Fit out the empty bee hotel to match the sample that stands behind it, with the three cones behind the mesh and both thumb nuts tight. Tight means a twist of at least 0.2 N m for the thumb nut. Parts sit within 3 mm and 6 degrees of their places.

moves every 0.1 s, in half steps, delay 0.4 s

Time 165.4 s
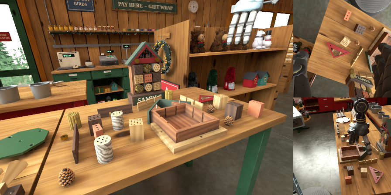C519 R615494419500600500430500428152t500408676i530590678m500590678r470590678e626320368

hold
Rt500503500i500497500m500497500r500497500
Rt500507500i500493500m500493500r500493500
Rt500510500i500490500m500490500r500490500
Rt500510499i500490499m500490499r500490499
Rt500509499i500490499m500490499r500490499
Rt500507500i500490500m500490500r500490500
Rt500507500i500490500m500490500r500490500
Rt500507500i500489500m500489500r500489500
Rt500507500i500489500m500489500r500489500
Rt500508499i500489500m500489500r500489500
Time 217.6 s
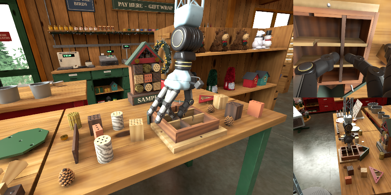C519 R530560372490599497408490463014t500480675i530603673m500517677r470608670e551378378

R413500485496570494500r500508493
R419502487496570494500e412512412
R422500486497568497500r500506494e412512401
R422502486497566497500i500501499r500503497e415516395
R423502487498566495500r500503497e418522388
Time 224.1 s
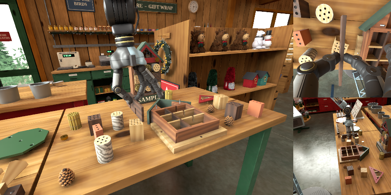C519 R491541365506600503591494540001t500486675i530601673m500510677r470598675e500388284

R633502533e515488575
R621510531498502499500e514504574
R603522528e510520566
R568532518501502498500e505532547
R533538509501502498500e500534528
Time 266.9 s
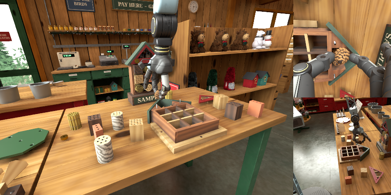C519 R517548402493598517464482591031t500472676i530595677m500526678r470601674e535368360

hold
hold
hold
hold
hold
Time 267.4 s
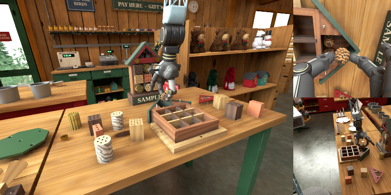C519 R523554410492598520463479590031t500472676i530595677m500526678r470601674e544374371

hold
R500500500
R498500499
hold
hold
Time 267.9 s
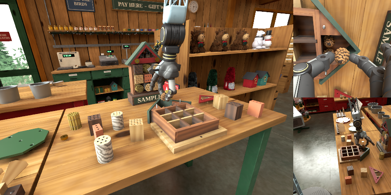C519 R523554410492598520463478590031t500472676i530595677m500526678r470601674e544374371

hold
R503520503499502502500t500508498m500489497r500499500
R503540508497502501500t500507498m500491497
R505548509t500506499m500492498r500499500
R502538505t500505499i500502499m500493498r500498500
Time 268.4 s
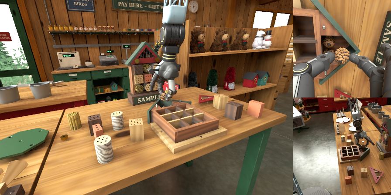C519 R523554410492598520463478590031t500472676i530595677m500526678r470601674e544374371

R500520500i500504498m500494499r500499500
R501508498t500504499i500506497r500502499
Ri500507496r500505498
Ri500507496m500494498r500506497
Ri500506497r500505497
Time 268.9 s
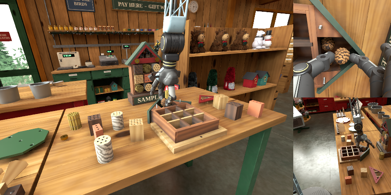C519 R524563411492598519464480591032t500472676i530596676m500526678r470598675e544382374

Rt500502499i500501500m500497499r500501499
Rt500501500i500496502m500500501r500497502
Rt500499500m500501500
Rt500499500
Rt500498500m500501499
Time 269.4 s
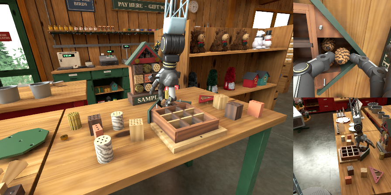C519 R524563411492598519464479591032t500472676i530605671m500527678r470605671e544383375

Rt500498500m500501500
Rt500495500i500502499m500505500r500501499
Rt500492500i500513493m500507500r500512492
Ri500518489m500507500r500515490
Ri500515490r500516489
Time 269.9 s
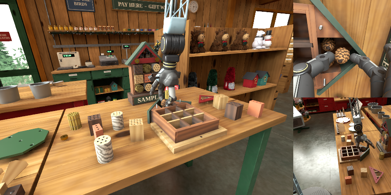C519 R524563411492598519464479591035t500470676i530600674m500529678r470602673e544383375

Rt500495500m500505500r500512491
Rt500494500i500505496m500506500r500508493
Ri500505496m500507500r500505496
Rt500493500i500505496
Ri500504496m500508501r500502499
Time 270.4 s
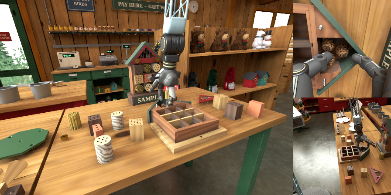C519 R523563411492598519464479591044t500465676i530618663m500532678r470617663e544383375

Rt500492501m500509502
Rt500491501
Rm500510502
Rt500490502m500511502
Rm500512502
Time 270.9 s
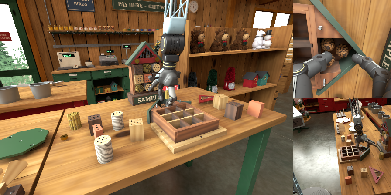C519 R523563411492598519464479591045t500465675i530623658m500533677r470625657e544383375

R501492498t500489502
R501476498m500513502
R503456499t500489501m500513502r500502498
R503442499m500506500
R500440500t500500499m500495499
R500450500t500506500m500492499
R500470500t500507499m500493499
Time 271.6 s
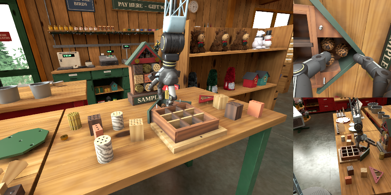C519 R523561411492598519464479591056t500460676i530625657m500539679r470623658e545381374

R500486500
Rm500498500
hold
Rt500501500
hold
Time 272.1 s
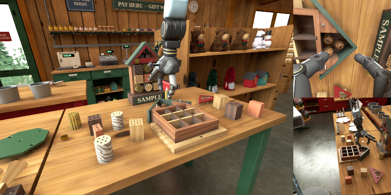C519 R524549411492598519464479591057t500458676i530625657m500539678r470623659e546369371

Rt500493503i500495504m500507502
Rt500475506i500485512m500525504
Rt500458503i500474518m500537503
Rt500455498i500472517m500544498
Rt500469495i500479510
Rt500484495i500489505m500516496
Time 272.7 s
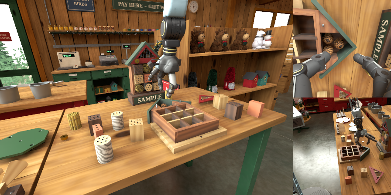C519 R524548411492598519464479591056t500459676i530624657m500538679r470623659e545369370

R500500500t500493497
Rm500502499
R504500501t500499499i500498500m500499499r500502498
R519500512t500504500i500495500m500495500
R542500523498500499500t500508500i500492500m500492500
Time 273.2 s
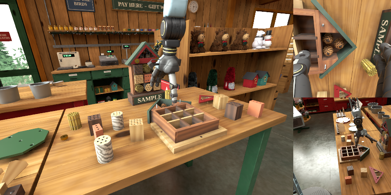C519 R524548411492598519464479591152t500411677i530591678m500588679r470623659e545369370

R572500541494500498500t500510500i500490500m500491500
R595502553493500497500t500510499i500490499m500490499
R609502562493500497500t500509499i500491499m500491499
R617502563493500497500t500507500i500497500m500496500
R619500564493500497500t500501500
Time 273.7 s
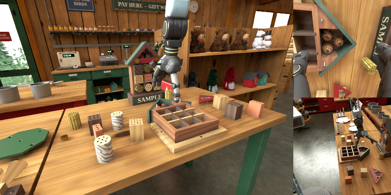C519 R527549413492598519464480591149t500412677i530585679m500584679r470622659e548369373

R619502564491498496500t500498501i500497501m500497501r500501499e585508547
R618502566491498496500t500497500i500499500m500499500r500503497e579512540
R618502566493500497500t500502500i500498500m500499500r500503497e576514537
R618500566493500497500i500500499r500503497e575518534
R616500565493500497500t500504500i500499500m500498500r500500499e572520531
